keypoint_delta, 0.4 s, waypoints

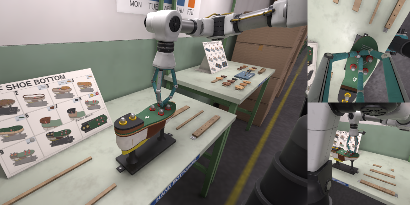R 45 294 583, 0 100 0, 62 0 -78, 11, tips 0 -12 199, 11 3 199, -7 12 199. Base. Camera 482, 2 45 89, 100 -5 0

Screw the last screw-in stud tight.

R500500499510500502491500501t500516494i477499492m511472490 B500500500
